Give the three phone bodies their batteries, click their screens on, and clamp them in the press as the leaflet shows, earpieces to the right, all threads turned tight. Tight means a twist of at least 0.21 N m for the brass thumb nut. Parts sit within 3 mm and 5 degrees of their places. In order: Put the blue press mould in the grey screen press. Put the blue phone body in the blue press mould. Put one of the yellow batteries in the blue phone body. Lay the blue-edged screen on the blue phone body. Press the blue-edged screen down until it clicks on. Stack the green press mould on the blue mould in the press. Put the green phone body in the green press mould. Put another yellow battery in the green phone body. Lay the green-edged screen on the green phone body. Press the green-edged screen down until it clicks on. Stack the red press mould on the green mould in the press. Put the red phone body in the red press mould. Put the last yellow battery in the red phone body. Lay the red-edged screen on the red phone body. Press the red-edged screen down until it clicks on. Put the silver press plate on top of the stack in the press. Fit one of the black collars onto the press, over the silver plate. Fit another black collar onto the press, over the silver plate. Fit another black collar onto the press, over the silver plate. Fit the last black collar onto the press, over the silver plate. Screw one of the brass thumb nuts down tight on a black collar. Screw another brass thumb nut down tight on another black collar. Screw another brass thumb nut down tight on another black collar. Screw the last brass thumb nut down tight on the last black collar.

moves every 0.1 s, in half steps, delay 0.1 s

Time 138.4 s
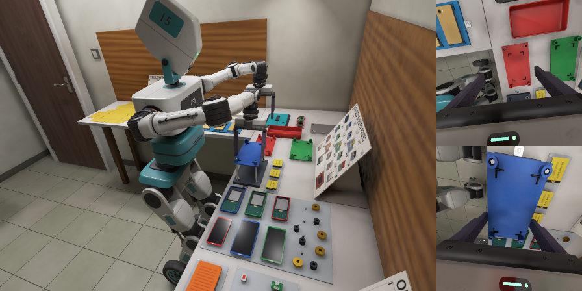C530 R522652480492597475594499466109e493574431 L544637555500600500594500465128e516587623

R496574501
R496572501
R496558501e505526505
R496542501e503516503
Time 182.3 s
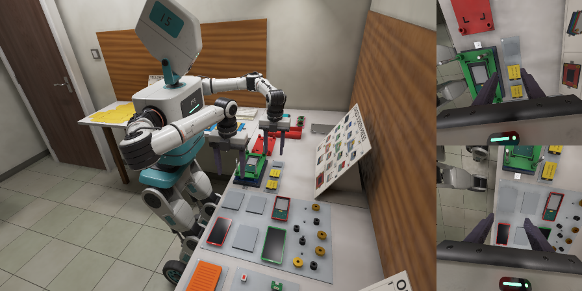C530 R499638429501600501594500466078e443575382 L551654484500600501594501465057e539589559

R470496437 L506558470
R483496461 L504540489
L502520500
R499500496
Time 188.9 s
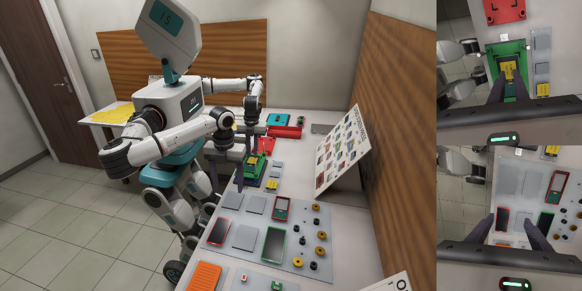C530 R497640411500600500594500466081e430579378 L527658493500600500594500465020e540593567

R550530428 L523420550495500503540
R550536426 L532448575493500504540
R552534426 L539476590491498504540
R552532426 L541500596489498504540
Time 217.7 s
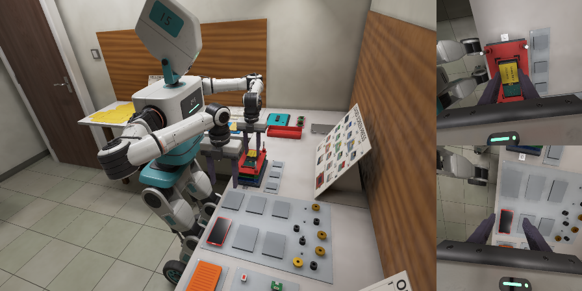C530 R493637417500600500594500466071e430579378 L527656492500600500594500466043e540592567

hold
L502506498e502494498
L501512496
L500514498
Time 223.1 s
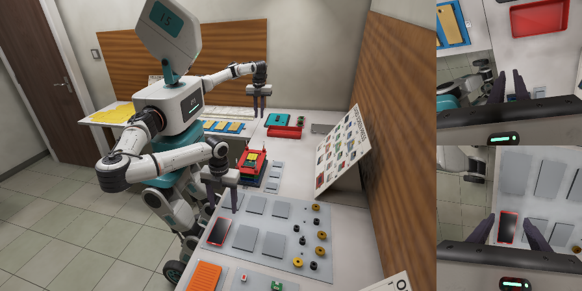C530 R490664413500600500594500466074e425588377 L544637556500600500594500466020e516587623

R500550500
R500542500
R500524500
hold
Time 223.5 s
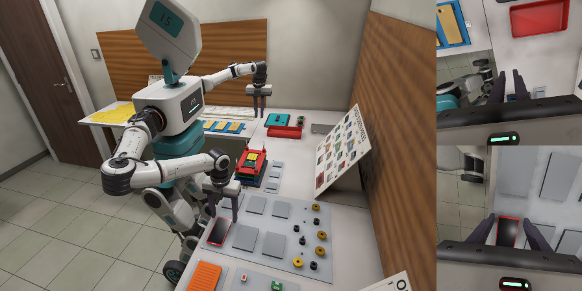C530 R490675413500600500594500466074e427591377 L544637556500600500594500466020e516587623

hold
R500500500500500500470
hold
hold
hold
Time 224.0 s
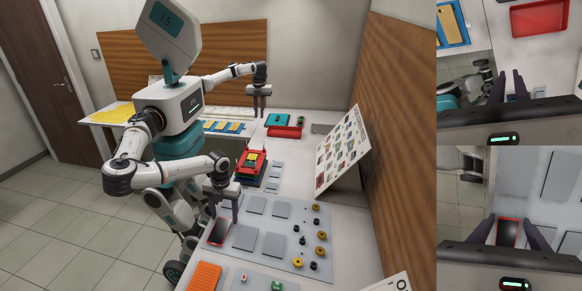C530 R491676413500600500594500466066e427591377 L544637556500600500594500466020e516587623

hold
hold
R500494500
R500474502
R504454507
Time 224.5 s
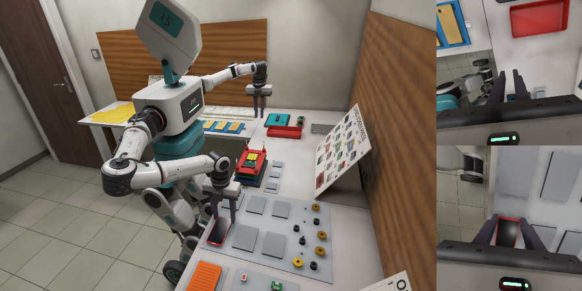C530 R490675413500600500594500466058e427591377 L544637556500600500594500466020e516587623

R512444528
R523444548
R530446565e561472510
R535446576e575468517
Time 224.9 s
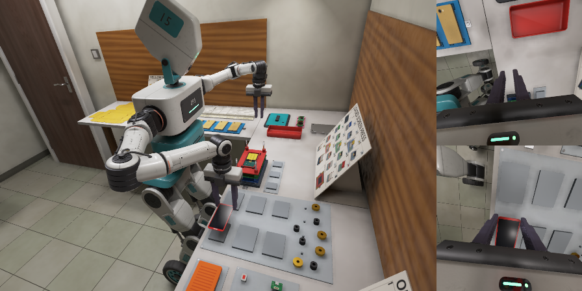C530 R494663420500600500594500466058e431588377 L544637556500600500594500466020e516587623

R535446580e581468524
R537448580e580466530
R538450582e579468536
R538450584
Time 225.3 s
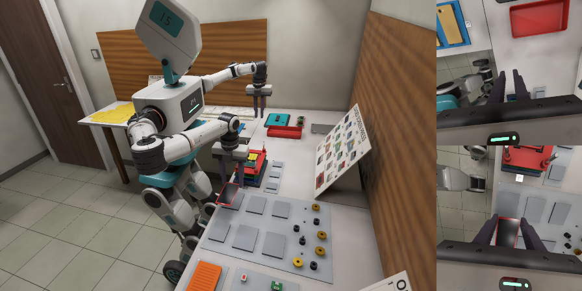C530 R501653435500600500594500466058e448581382 L544637556500600500594500466020e516587623

R539456586
R539464586
R539470588
R540476592
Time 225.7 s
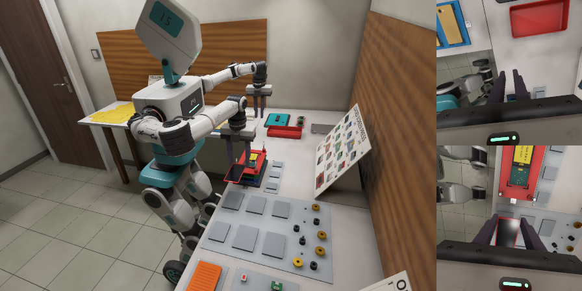C530 R510643456499600500594501466058e466575393 L544637556500600500594500466020e516587623

R542484593e567482574
R542490593e562484579
R544496593e556490582
R542500593
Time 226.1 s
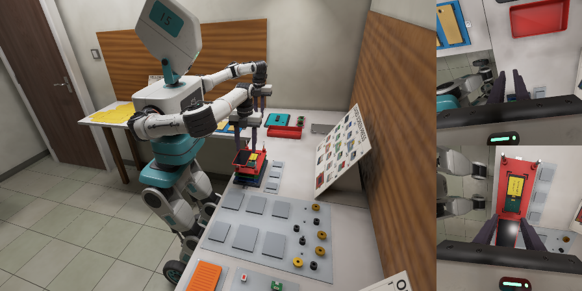C530 R519639477499600500594501466058e481571410 L544637556500600500594500466020e516587623

R539512590
R538528584
R530550563
R521568543
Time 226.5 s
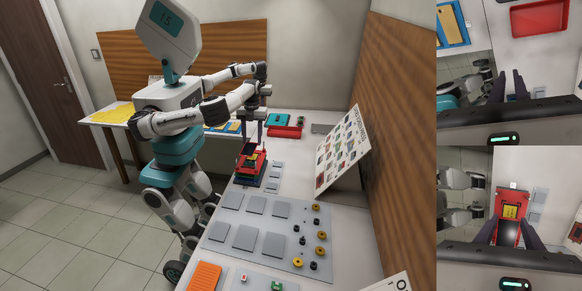C530 R528643496499600500594501466058e491572429 L544637556500600500594500466020e516587623

R512566520
R504552507
R500528500
hold
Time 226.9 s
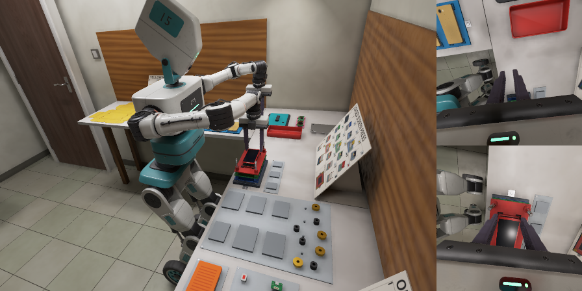C530 R530656500500600500594500466058e495579434 L544637556500600500594500466020e516587623

hold
hold
R500506500
R500512500
R500514500500498500500
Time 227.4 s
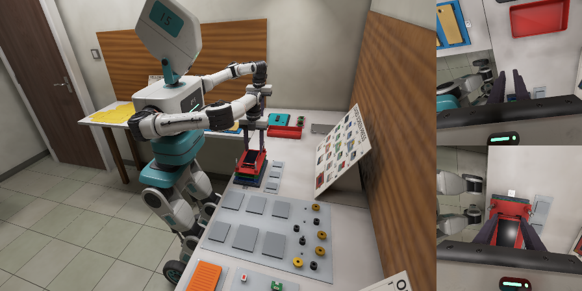C530 R530656500500600500594500466058e495580434 L544637556500600500594500466020e516587623

R500512500
hold
hold
hold
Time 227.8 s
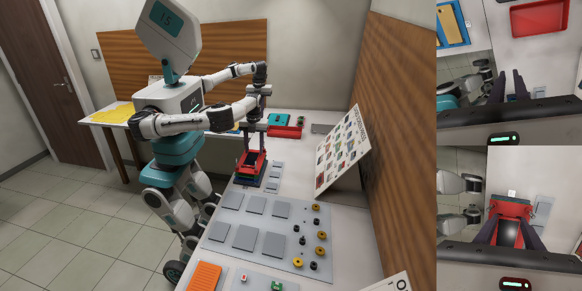C530 R530659500500600500594500467058e495581434 L544637556500600500594500466020e516587623

hold
R500502500500500500513
hold
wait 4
R500494498
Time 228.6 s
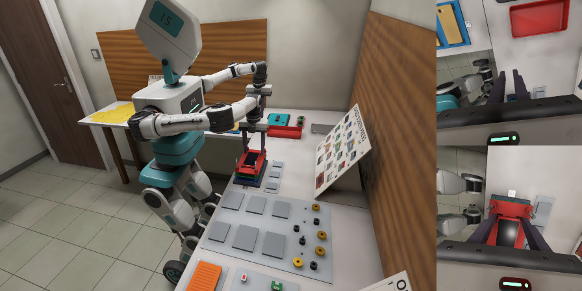C530 R530659500500600500594500467071e495581434 L544637556500600500594500466020e516587623

R497484495
R492482479500500500469
R485490458
R482498444
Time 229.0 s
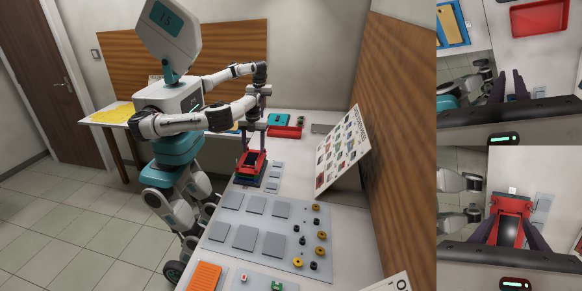C530 R528657497500600500594500467071e494580432 L544637556500600500594500466020e516587623

R483500446
R486500464
R493502485
hold
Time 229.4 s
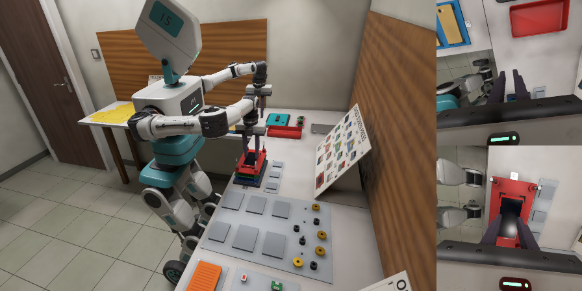C530 R525657488500600501594500467040e490579422 L544637555500600500594500466020e516587623

R500500500
R500500500500500500494
hold
hold
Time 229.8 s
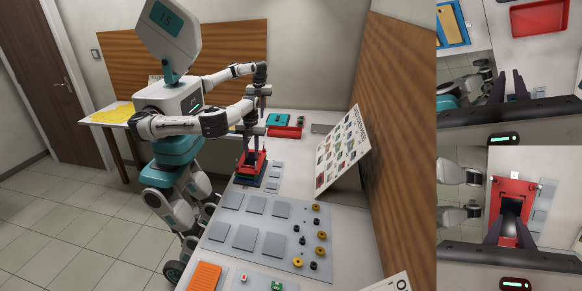C530 R525657487500600500594500467034e490579421 L544637556500600500594500466020e516587623

hold
R500504500
R500510500
R500516500
R500518500
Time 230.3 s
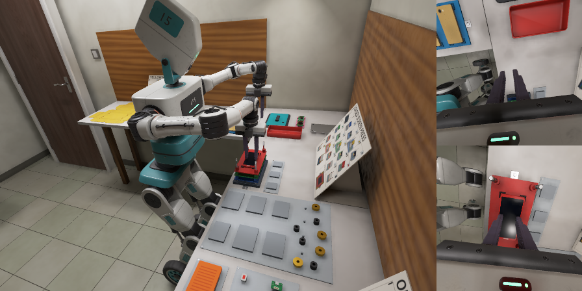C530 R525658487500600500594500467034e490580421 L544637556500600500594500466020e516587623

R500520498
R500526498
R500528498
hold
